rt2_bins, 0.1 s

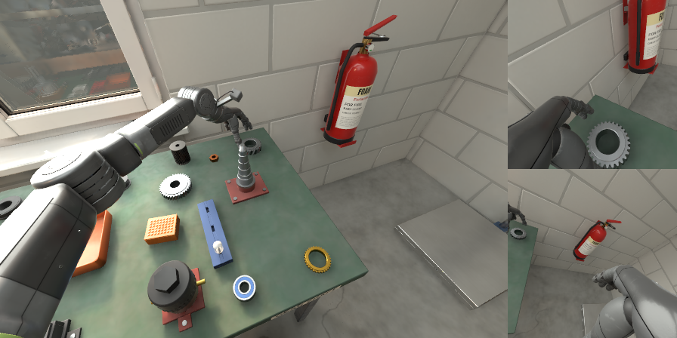R 424 -240 437, 0 0 -100, 100 0 0, 96, tips 15 -12 123, 21 106 124, 4 106 125, -13 107 122, -28 104 102. L 764 164 57, -2 -37 -93, -100 5 0, 96, tips 15 8 124, 24 -103 125, 6 -102 125, -10 -40 66, -21 -39 59. Base. Head 10 32. Camera 197 15 478, 69 15 -71, 17 -98 -4

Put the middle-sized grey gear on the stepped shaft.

0 128 128 128 128 128 128 0 128 128 128 128 128 128 128 128 128 128 128 128 128 128 128 129 126 123 128 128 130 10 128 130 127 128 128 128 128 128 128 128 128 128 128 128 128 128 128 128 128 128
